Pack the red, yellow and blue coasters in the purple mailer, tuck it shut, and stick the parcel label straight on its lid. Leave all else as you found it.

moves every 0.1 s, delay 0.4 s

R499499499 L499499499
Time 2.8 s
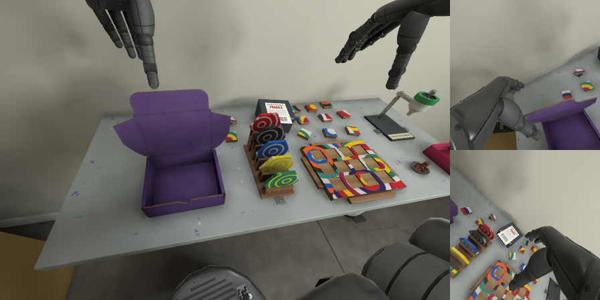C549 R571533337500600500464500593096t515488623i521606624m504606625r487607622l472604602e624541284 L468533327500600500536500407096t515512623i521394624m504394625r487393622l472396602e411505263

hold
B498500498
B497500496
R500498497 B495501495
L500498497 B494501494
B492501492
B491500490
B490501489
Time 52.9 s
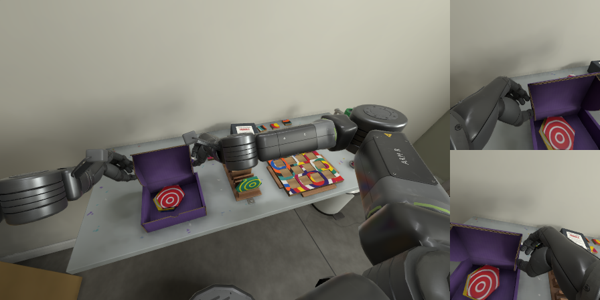C543 R477597342449585509490484598018t515530624i520563625m504562625r488563622l472565609e582556328 L433597328537585537548517414018t515470625i520436626m504438626r488437621l473435609e371537239

R505529484497491496500e509510494 L504528485496510501500e497538478
R504524490496491496500e509506494 L501524490494509501500m500499500r500499500
R503517495495493497500e507500496 L501517495494506500500
R502509499495496498500t500498500i500502500m500502500r500501500l500502500 L501509498495504499500t500501500i500498501m500499500r500498500l500498500
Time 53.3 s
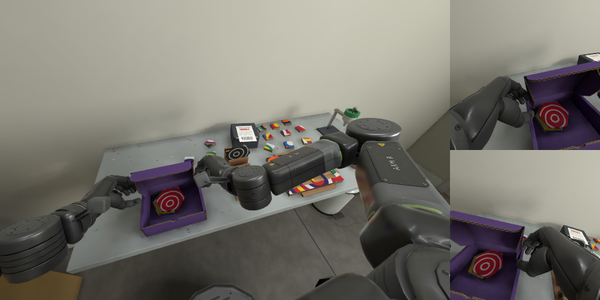C543 R481607330448585511481477595019t515530624i521564625m504563625r488564622l472566609e585563327 L437607315537584539539524411022t516472625i521435625m504436626r488435621l473434609e366553231

R501496501498497499500 L499496501498503500500
R500486502501496499500m500502500r500502500l500502500 L498485502501504501500t500502500i500498500m500498500r500498500l500498500
R500476507502494499500t500498500i500501500m500502500r500502500l500502500 L496476505501505502500i500498500m500498500r500498500l500498500
R501472512502493499500t500498500i500502500m500502500r500502500l500502500 L494471509501507502500i500499500r500499500
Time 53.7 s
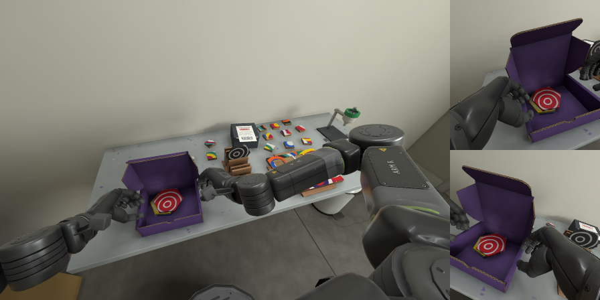C543 R483616325451587500470483594022t515528624i521566625m504565625r488566622l472567609e588566325 L438616311540587528529517406022t515472625i521435625m504435626r488434621l473432609e366563226

R504479518t500495500i500505500m500506500r500505500l500505500 L489470509500505503500t500505500i500495500m500495500r500495500l500495500
R507491521500498499500m500504500e511486494 L486472506499502503500
R501500529e501490499 L489464507497499506500
R492505536500499498500 L496454510496497510500
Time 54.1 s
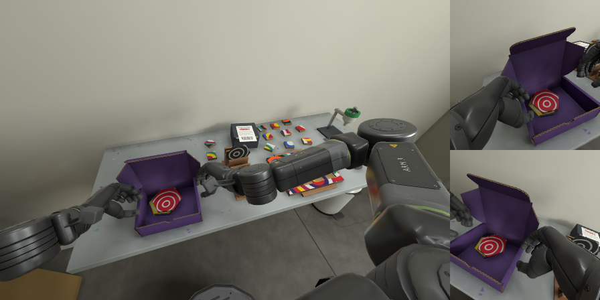C543 R483610328453588498464483592027t515526624i521568625m504568625r488568622l472570609e590562324 L437610313540588526523517404026t515474625i521432625m504432626r488432621l473430609e365559225

R485508542499499497500 L506451513495497513500e511462532
R482509546499500497500 L515455515494497515500
R479510545499500497500 L532470517494497515500
R476513541500500497500 L547486517494496515500
